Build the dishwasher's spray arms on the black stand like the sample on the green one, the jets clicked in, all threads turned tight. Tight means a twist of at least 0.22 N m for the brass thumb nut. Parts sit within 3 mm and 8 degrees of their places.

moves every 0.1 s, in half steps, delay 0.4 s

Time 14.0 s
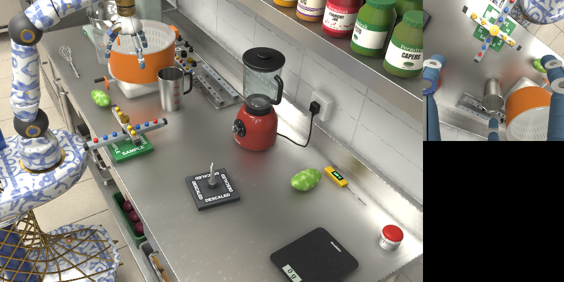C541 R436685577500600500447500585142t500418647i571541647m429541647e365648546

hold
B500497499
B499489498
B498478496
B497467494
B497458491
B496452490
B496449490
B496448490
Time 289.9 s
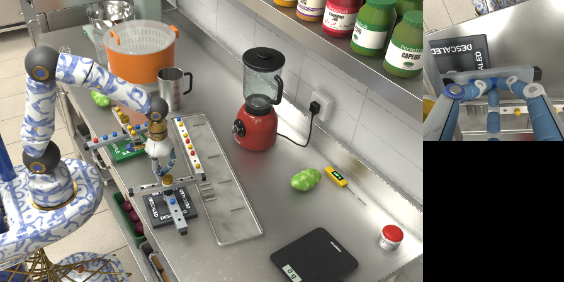C541 R463751503500600500530500595008t500490647i511507646m489507646e392649499

hold
Rt500506497m507496496
R500504500
R500508500
R500512500i494497497m507496497
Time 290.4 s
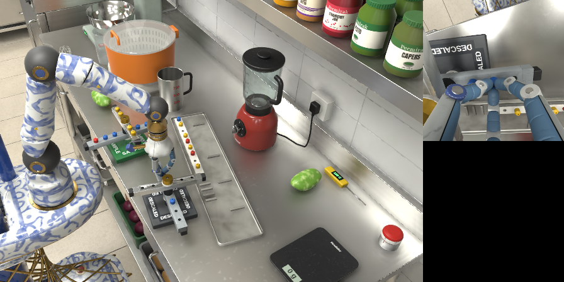C541 R463751503500600500530500595004t500491647i509505646m490505646e392649499

R500516500
R500518500i493497497
R500522503i494496497
R500526503
R503500500500500500500
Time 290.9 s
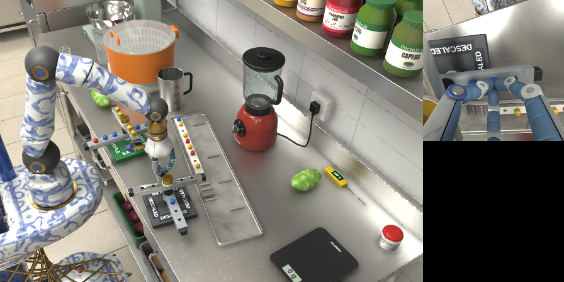C541 R463752503501600500530500595003t500492646i509505646m491506646e393649499

R501500501
hold
Ri492497496
hold
hold
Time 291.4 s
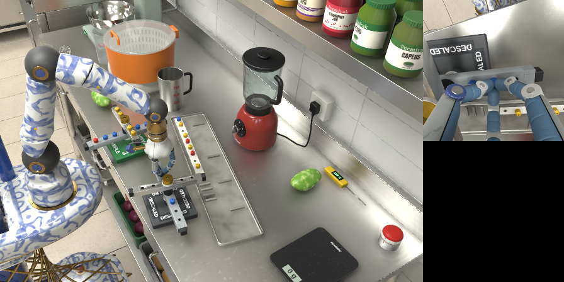C541 R463752503501600500530500595004t500492646i510505646m491505646e393649499

R498480504500500503500i493497497m505497497
R499460511t500502499i497499499m502499499
R505462544500498500500t500496501i504501501m498501501
R508478581500496500500t500490501i509504501m492504501
R511494611500494500500t500485501i513507501m488507501
R510500625500494500500t500487501m489507501
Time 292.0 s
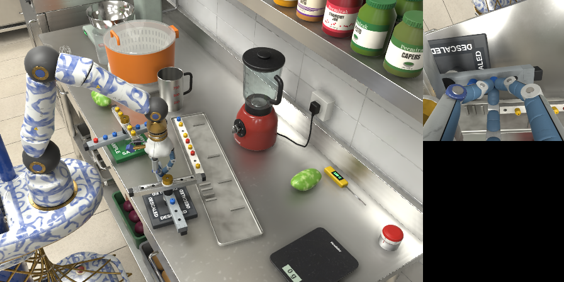C541 R463750503500600500530500595000t500493645i507504645m493504646e392649499

R511502630500494500500m492505500
R513502631501492499500m496502500
R513502631503492500500
R511502630503494500500
R511504632501494499500
